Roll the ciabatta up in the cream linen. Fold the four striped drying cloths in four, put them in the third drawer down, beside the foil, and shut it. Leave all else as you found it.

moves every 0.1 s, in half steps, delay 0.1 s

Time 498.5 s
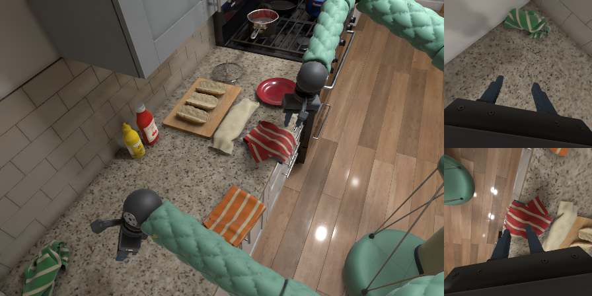C549 R542680430485598509401485496032e611610535 L410684326447585494489501599060e550656270

B508498500
B511497500
B513497500
B516497500
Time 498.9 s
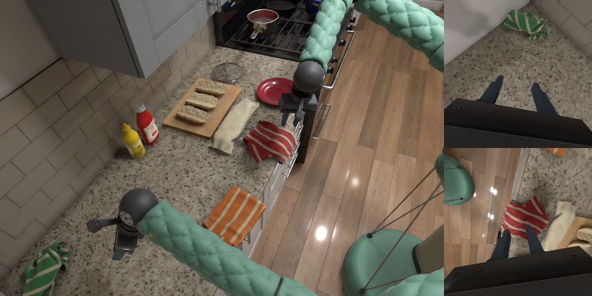C549 R538680431485598509401485496032e606610536 L406684328447585494489501599060e546656272

B518496500
B520495500
B522495500
B523495500
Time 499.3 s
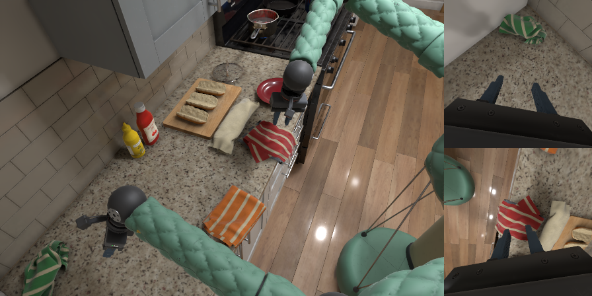C549 R529680434485598509401485496032e598610539 L397684330447585494489501599060e538656275

B525494500
B525494500
B527494500
B526494500
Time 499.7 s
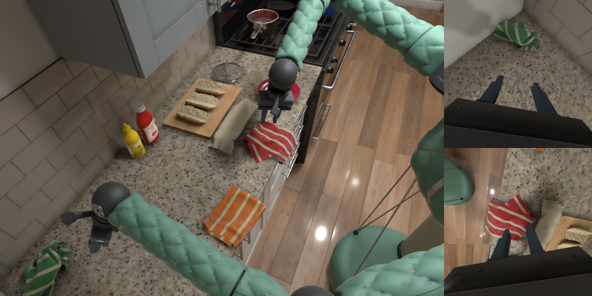C549 R519680437485598509401485496032e587610542 L387684333447585494489501599060e527656278

B527494500
B526495500
B526494500
B525494500
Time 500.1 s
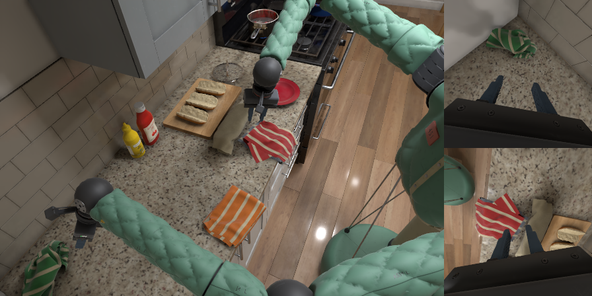C549 R507680441485598509401485496032e576610546 L375684337447585494489501599060e515656281

B524495500
B523495500
B521495500
B519496500
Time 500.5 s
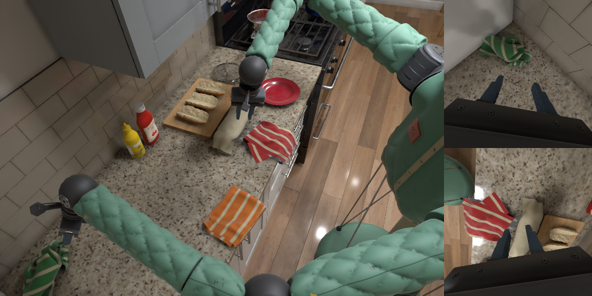C549 R498680443485598509401485496032e566610549 L366684340447585494489501599060e505656284

B516496500
B515497500
B512497500
B509498500
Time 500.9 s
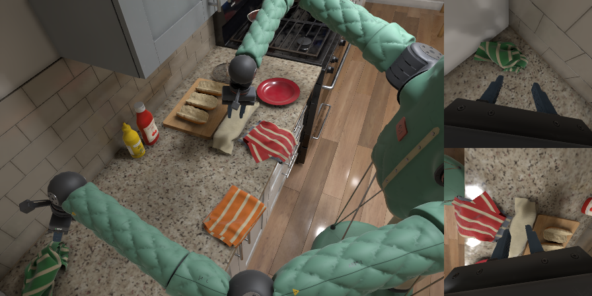C549 R491680445485598509401485496032e560610550 L359684342447585494489501599060e499656286

B507499500
B504499500
hold
hold
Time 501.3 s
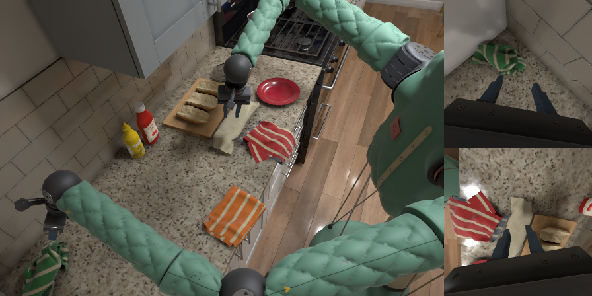C549 R488680446485598509401485496032e558610551 L356684342448585494489501599060e497656286

hold
hold
hold
L503508490501502498500
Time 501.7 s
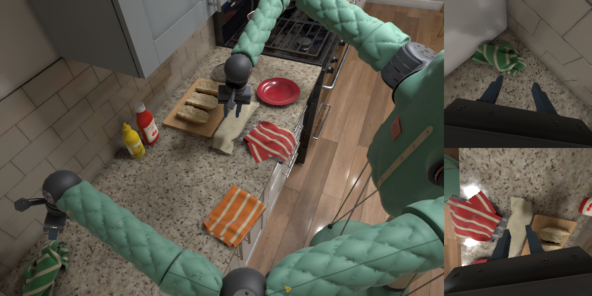C549 R489680446485598509401485496032e558610551 L357684343447585494489501599060e497656287

L505516483501504498500
L507528473501508496500
L508540467501510492500
L508548461501512492500
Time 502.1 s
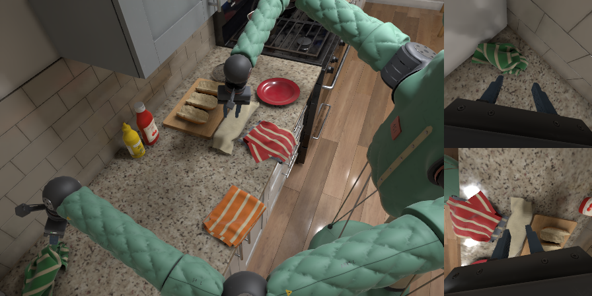C549 R489680446485598509401485496032e558610551 L357689339450586496493501600060e499659284

L506548460501512492500
L506548460501512492500
L508544467501512492500
L507534471500508494500
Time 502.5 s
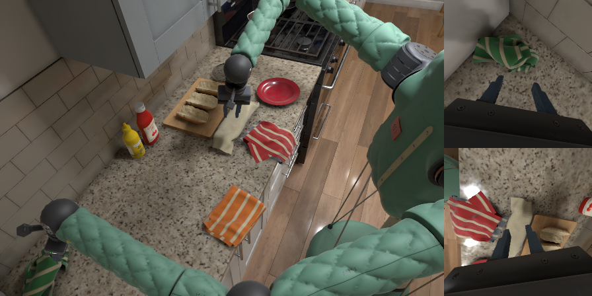C549 R489680446485598509401485496032e558610551 L358701330455590501503501600060e501664281

L506518481501506496500
L506508489
L504500495
hold
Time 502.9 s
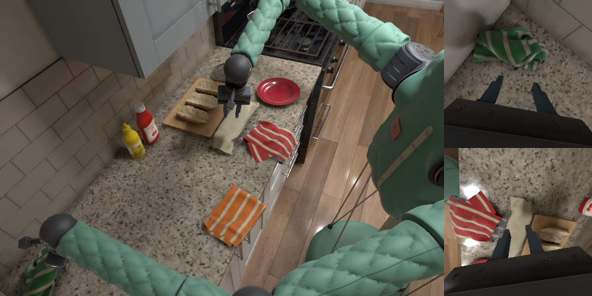C549 R489680446485598509401485496032e558610551 L359705327458591503506500600060e501665280

hold
L503498499
hold
L503498499
L501498498
hold
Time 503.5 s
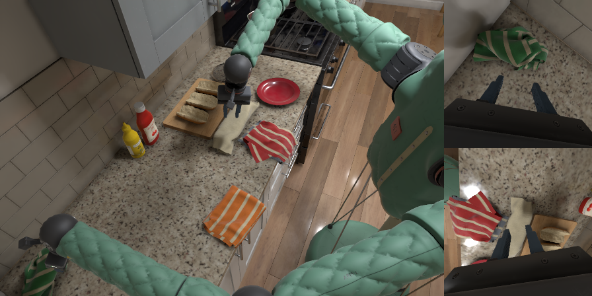C549 R489680446485598509401485496032e558610551 L358705327458591503506500600060e501665280

hold
hold
L500504500501496504493
L495510503499492508500
L491520503498486512500e493508529
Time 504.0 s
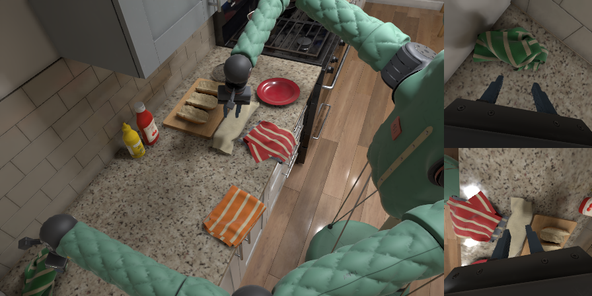C549 R489680446485598509401485496032e558610551 L358707327455589501503500600053e501667280

L484526503499482516493
L480530502498480518500
L481532507498478518500
L481532507498480518500
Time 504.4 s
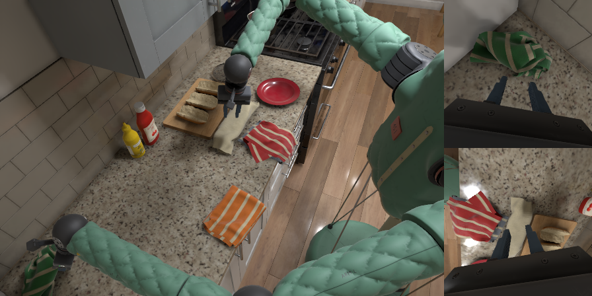C549 R489680446485598509401485496032e558610551 L354713328446584494490501600046e501670282

L480534504500484515500
L478534497501490509500
L478530495
L483522493499500502500
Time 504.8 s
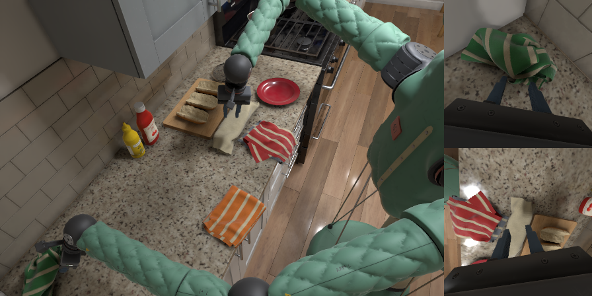C549 R489680446485598509401485496032e558610551 L348721329440579488480500598046e500673289

L490514493
L497506495
hold
hold
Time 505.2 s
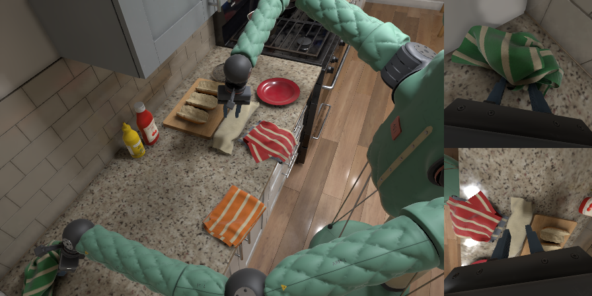C549 R489680446485598509401485496032e558610551 L346724328439579488480500598046e500674291

hold
hold
L503498499
L503500499
L504500499
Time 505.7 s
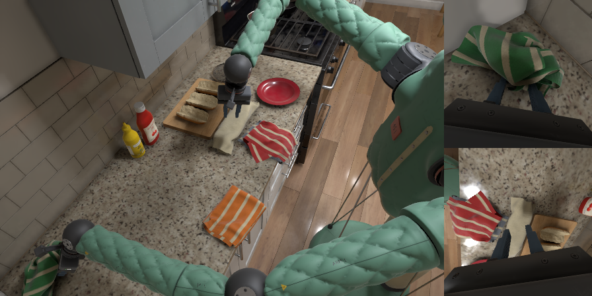C549 R489680446485598509401485496032e558610551 L346725328439579488480500598046e500674292

L504500499
L503500497
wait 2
L505500497500500500493
hold
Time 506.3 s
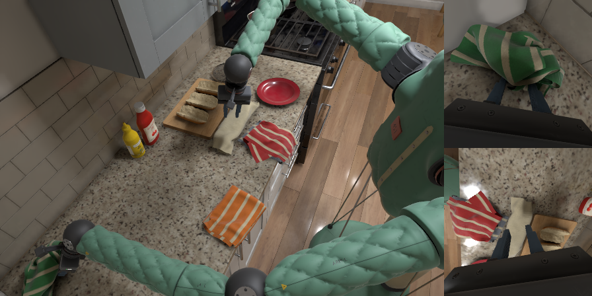C549 R489680446485598509401485496032e558610551 L346725328439579488480500598046e500674292

L503500497500500500493
L503500497501500498493
L503502497499500497493
L503500497498500499493
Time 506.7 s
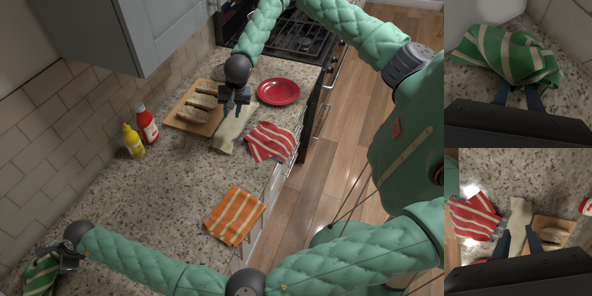C549 R489680446485598509401485496032e558610551 L346725328440579488480500598028e500674292

L503500497500500500493
L503502497500500500493
L503502497500500500493
L503500497500500500493
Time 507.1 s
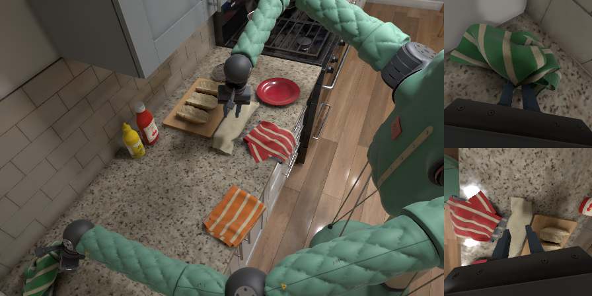C549 R489680446485598509401485496032e558610551 L346725328439579488481500598015e500674292

L503500497500500500494
L505502497500500500496
L505502497500500500497
L503500497
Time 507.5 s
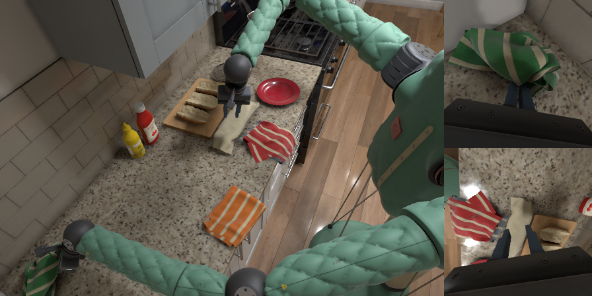C549 R489680446485598509401485496032e558610551 L346725328439578488481500598004e500674292

L503500497499500497497
hold
L503502497500500500500
hold
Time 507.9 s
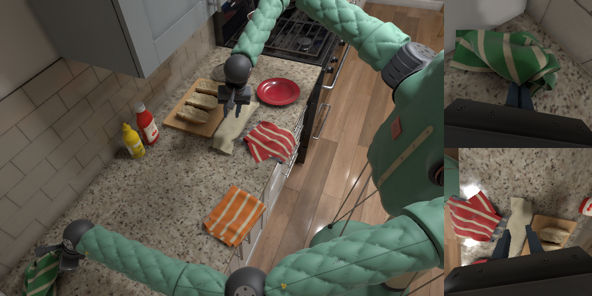C549 R489680446485598509401485496032e558610551 L346725328440579488481500598004e500674292

L505500497
hold
L503502497
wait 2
L503500497
hold
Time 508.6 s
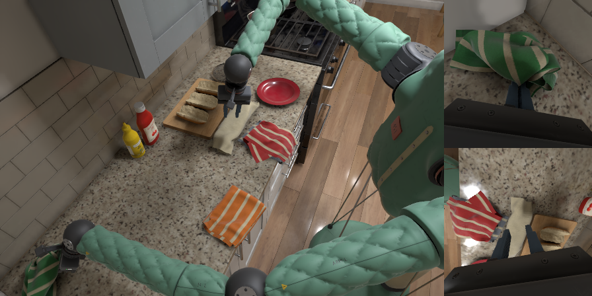C549 R489680446485598509401485496032e558610551 L346725328439579488481500598004e500674292

hold
L509486499
L512468502499502502500
L516440503501504504500
L521422507501506504500
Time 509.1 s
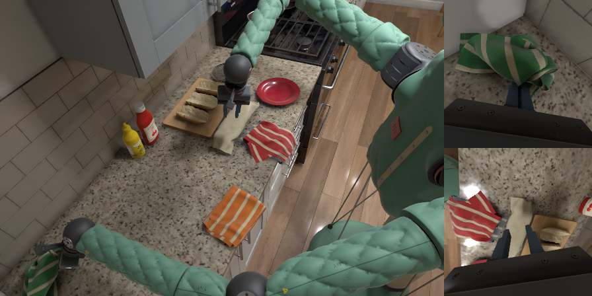C549 R488680446485598509401485496032e558610551 L347719329438578489482500598004e501673287

L525412506501506504500
L524408510501506504500e495472490
L520406511499506504500e493466496
L516410516499506504500e492470506
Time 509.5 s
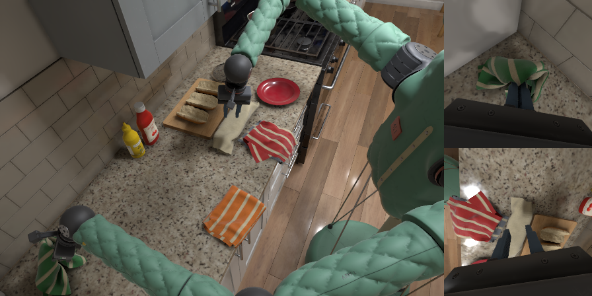C549 R489680446485598509401485496032e558610551 L352699331435576491487500599004e502667279

L513410517500508506500e492472506
L513406519500508506500e491470510
L513408519500508506500e490470512
L513408519500508506500
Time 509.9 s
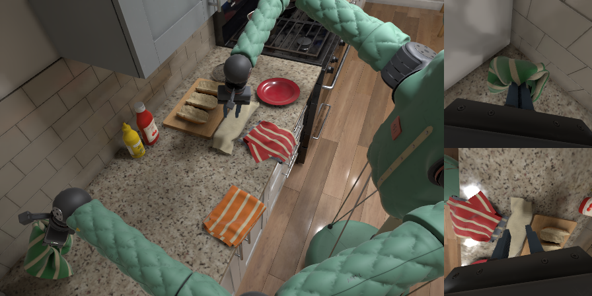C549 R489680446485598509401485496032e558610551 L354680335431573495492500600004e502660276

L513406519500508506500
L512408523500508506500
L512408523500508506500
L512408521500508506500e490464518
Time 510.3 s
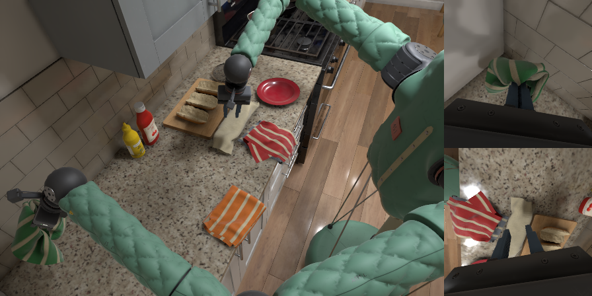C549 R489680446485598509401485496032e558610551 L357661340428569498498500600004e501654275

L514406521500510506500e491460516
L514406521500510506500
L514408523502508507500
L514408523501508509500
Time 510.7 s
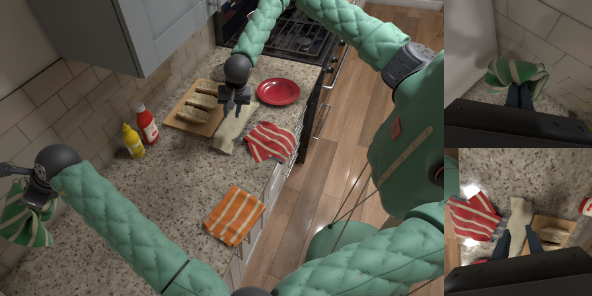C549 R489680446485598509401485496032e558610551 L359641345425566503504500600004e500645275

L514408523499510508500
L512408521499510508500e491462522
L514408521501510509500
L514406521503512509500
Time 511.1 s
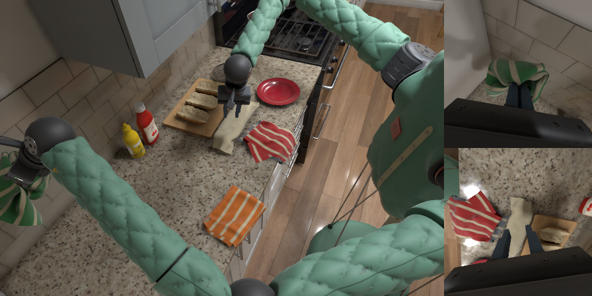C549 R489680446485598509401485496032e558610551 L361621351421561509511500599004e500637276

L514408523502512507500
L514408523502510507500
L514412523501510509500e493466529
L515418519501510509500e494466525
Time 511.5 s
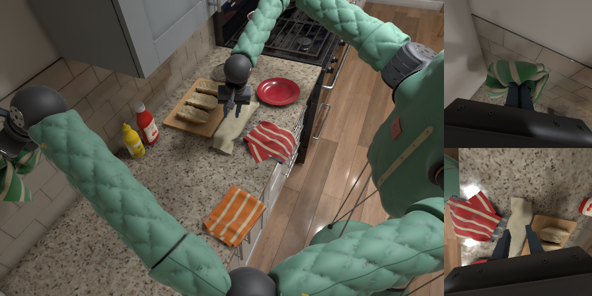C549 R489680446485598509401485496032e558610551 L364602356419556516520500598004e499629280

L513436513502508507500
L508454509
L505476504501502503500
hold
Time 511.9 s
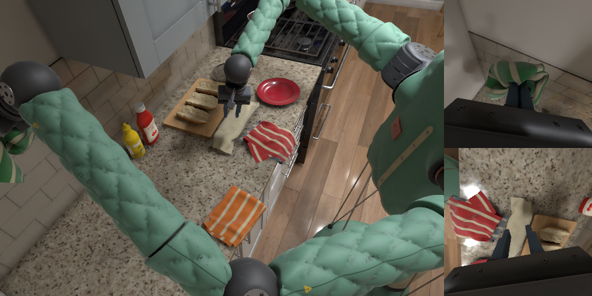C549 R489680446485598509401485496032e558610551 L365592359418553520523500597004e499625281

hold
hold
hold
hold
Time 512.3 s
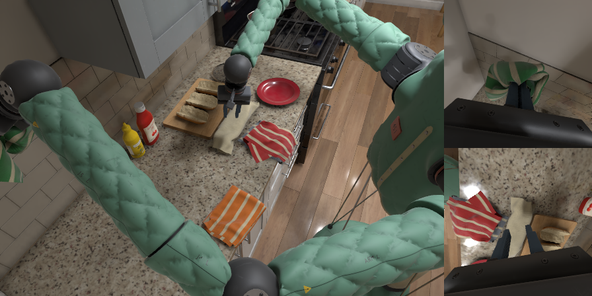C549 R489680446485598509401485496032e558610551 L365592359418553520523500597004e499625281

hold
L506496496
hold
L503496497
hold
